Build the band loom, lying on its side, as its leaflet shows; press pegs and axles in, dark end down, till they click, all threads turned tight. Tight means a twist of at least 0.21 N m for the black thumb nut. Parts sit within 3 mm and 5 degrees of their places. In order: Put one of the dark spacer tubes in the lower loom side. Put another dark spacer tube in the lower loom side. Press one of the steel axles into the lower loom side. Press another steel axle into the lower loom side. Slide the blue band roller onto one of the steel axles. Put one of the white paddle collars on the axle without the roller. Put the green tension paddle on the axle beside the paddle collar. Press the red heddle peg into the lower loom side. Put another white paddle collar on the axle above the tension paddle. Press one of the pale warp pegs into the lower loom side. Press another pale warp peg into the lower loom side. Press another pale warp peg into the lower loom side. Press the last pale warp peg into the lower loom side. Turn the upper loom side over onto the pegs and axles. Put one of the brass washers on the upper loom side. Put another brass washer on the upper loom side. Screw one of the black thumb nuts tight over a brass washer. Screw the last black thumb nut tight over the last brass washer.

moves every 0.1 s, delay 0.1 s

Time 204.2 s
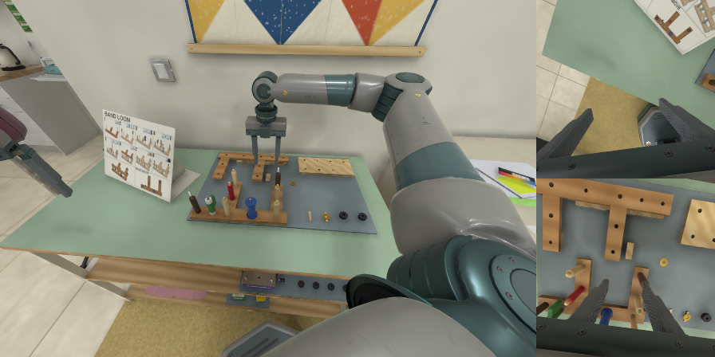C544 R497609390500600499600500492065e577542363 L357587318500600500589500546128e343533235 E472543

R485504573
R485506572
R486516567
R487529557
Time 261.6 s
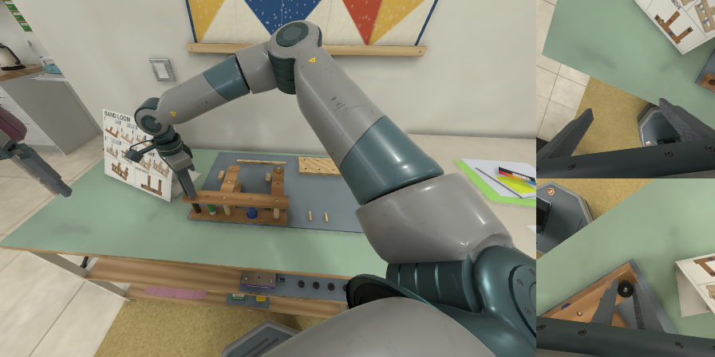C544 R434615351500600500430500572028e514520355 L357587318500600500589500546128e343533235 E472543

hold
R501500499500500500513
hold
hold
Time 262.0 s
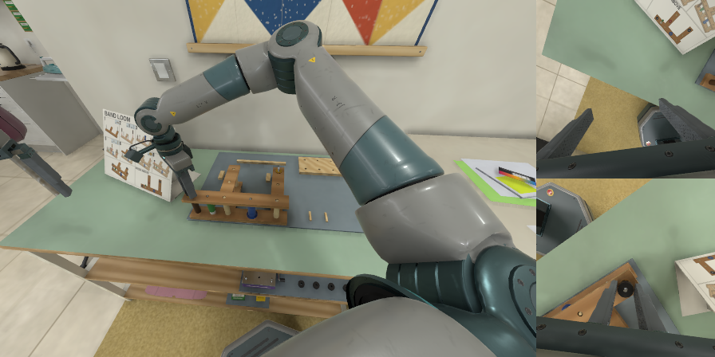C544 R433615351500600500431500572042e514520355 L357587318500600500589500546128e343533235 E472543

hold
R502500500500496500500
R502501500500477500500
R502501500500456500500
R501501500500439501500
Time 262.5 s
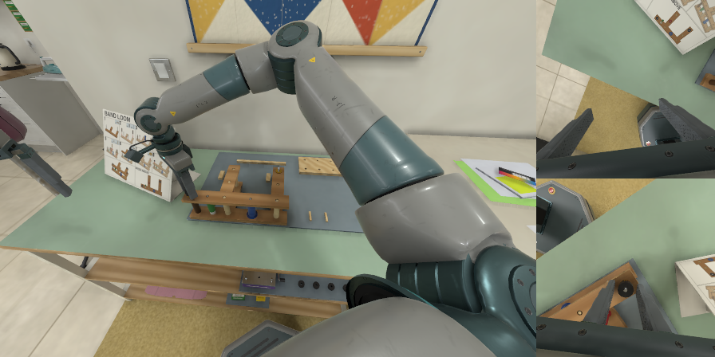C544 R434615351500600500423500564041e514521356 L357587318500600500589500546128e343533235 E472543

R501500500500430501500
R501500499500427501500
R501500499500426500500e502514505
R501501499501426500500
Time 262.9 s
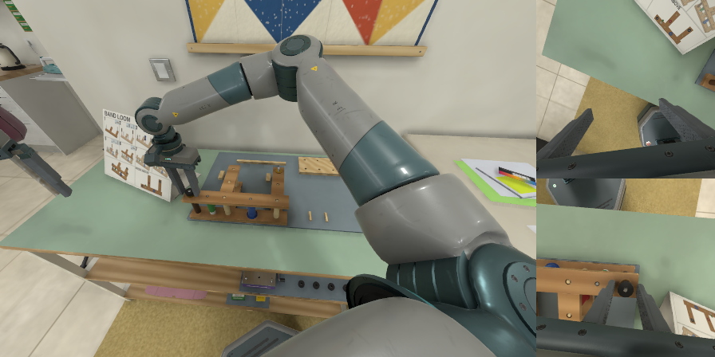C544 R434615351500600500400500496041e516527358 L357587318500600500589500546128e343533235 E472543

R501501500501425500500
R501501500500425500500
R502501499500425500500
R501500500500426500500
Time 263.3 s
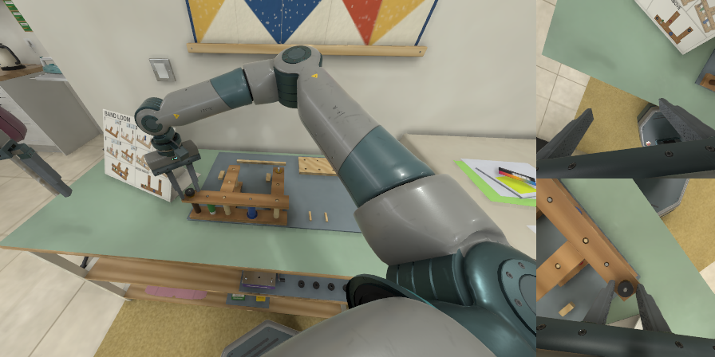C544 R434615351500600500434500425041e516531359 L357587318500600500589500546128e343533235 E472543

R502501499500426500500e502510503
R501500500500425500500
R501500500500425500500
R501501499500425500500
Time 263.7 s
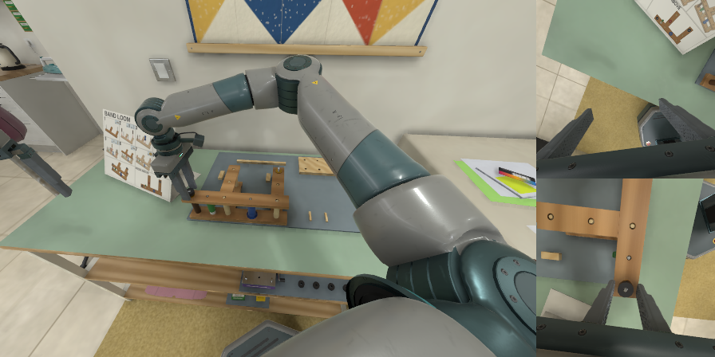C544 R434615351500600500508500400041e517534360 L357587318500600500589500546128e343533235 E472543

R501501499500426500500
R501501500500426500500
R501500499500426500500e502508502
R501501500500425500500
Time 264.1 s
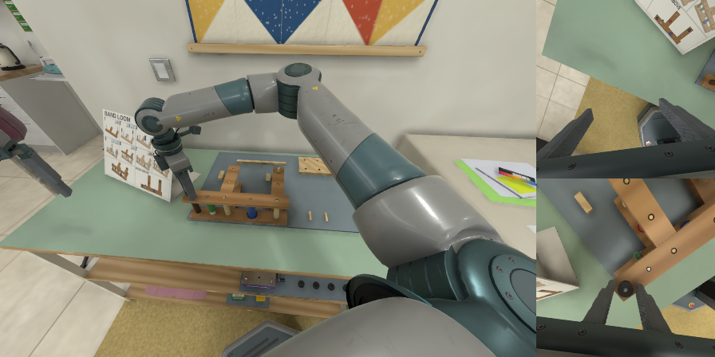C544 R434615351500600500577500437041e517538361 L357587318500600500589500546128e343533235 E472543

R501500500500425500500
R502501499500425500500
R501501499500425500500
R501500499500425500500e501507501
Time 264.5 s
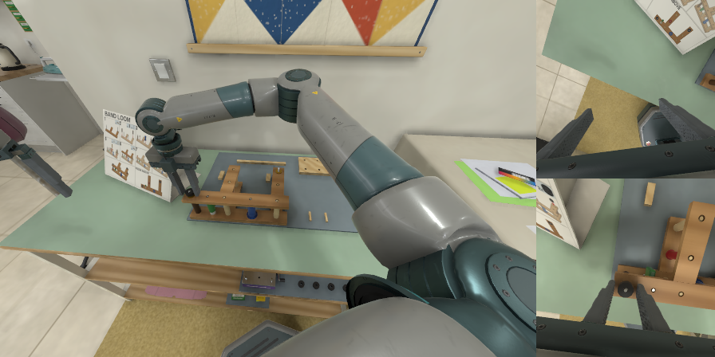C544 R434615351500600500599500512041e518541362 L357587318500600500589500546128e343533235 E472543

R501500500500426500500
R501500500500426500500
R501500499500429500500
R501501499500448500500
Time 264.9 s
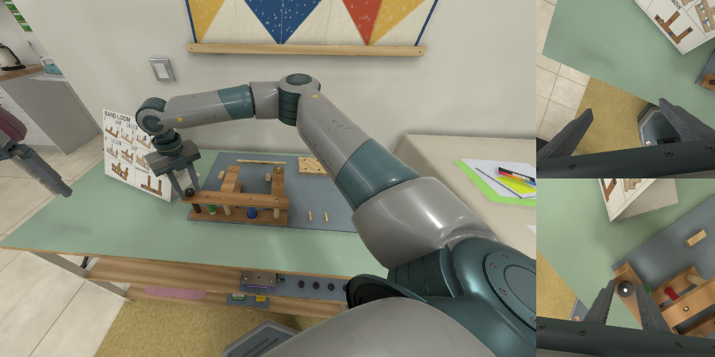C544 R433615351500600500560500580041e518543362 L357587318500600500589500546128e343533235 E472543

R502501499500469500500
hold
R501500500501496500460
R501500500501499500460
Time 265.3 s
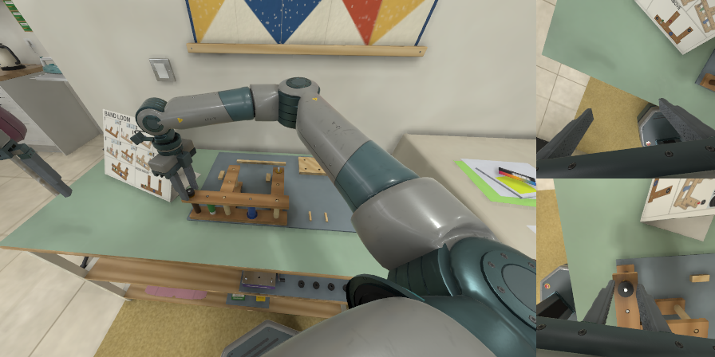C544 R434615351500600500529500596041e518544362 L357587318500600500589500546128e343533235 E472543

R501500500500500500466
hold
R501500500500504500500
R501500500500522500500e499494499
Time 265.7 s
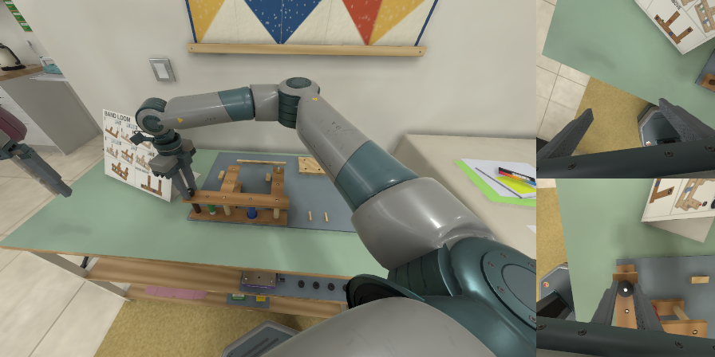C544 R434615351500600500528500596029e518544362 L357587318500600500589500546128e343533235 E472543

R501500500500544500500
R501500500500562500500
R501500500500571500500
R501500500500574500500
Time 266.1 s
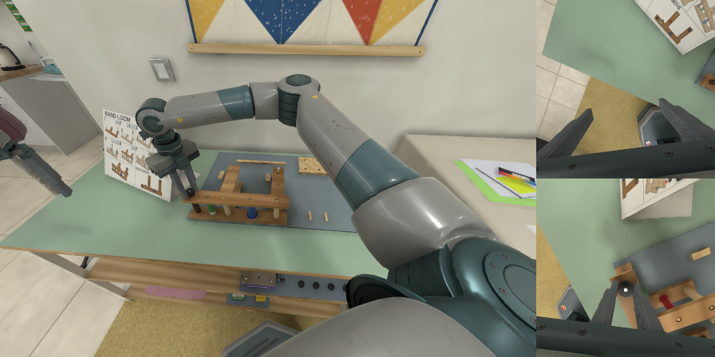C544 R434615351500600500573500568029e518542362 L357587318500600500589500546128e343533235 E472543

R501500500500575500500
R501500500500575500500e498490498
R501500500500575500500
R501500500500575500500
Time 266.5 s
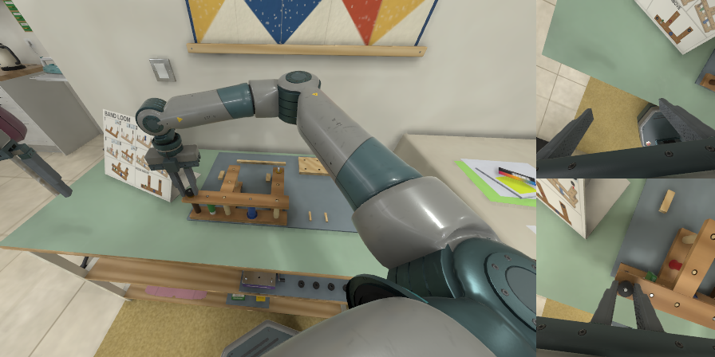C544 R433615351500600500600500504029e518541362 L357587318500600500589500546128e343533235 E472543

R501500500500575500500
R502500500500575500500
R502500500500575500500
R502500500500575500500e497488497
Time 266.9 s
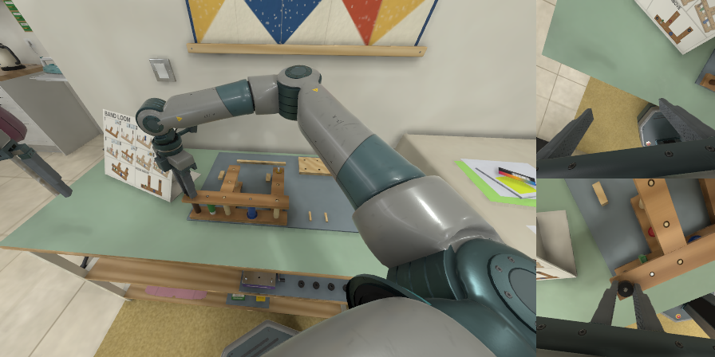C544 R433615351500600500572500431029e518538361 L357587318500600500589500546128e343533235 E472543

R502500500500575500500
R502500500500574500500
R502500499500574500500
R502500499499574500500
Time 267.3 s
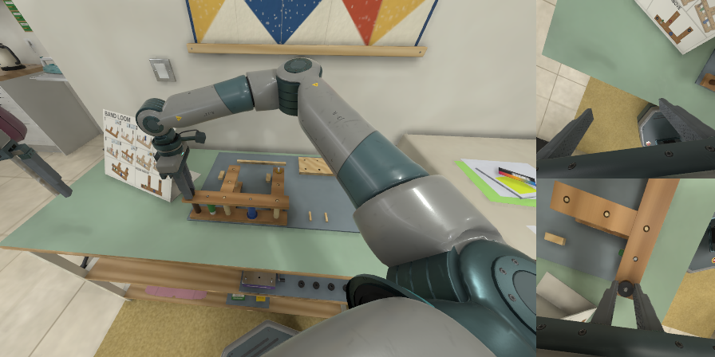C544 R433615351500600500490500400029e517534360 L357587318500600500589500546128e343533235 E472543

R502500499499575500500e497487496
R502500499499575500500
R502500499499575500500
R502500499499575500500
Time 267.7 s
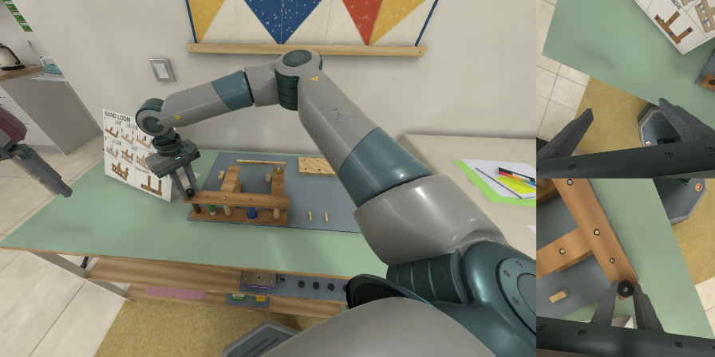C544 R434616351500600500421500438029e517530359 L357587318500600500589500546128e343533235 E472543

R502500499500575500500
R502500499500575500500
R501500499500575500500e495484493
R501500499500574500500
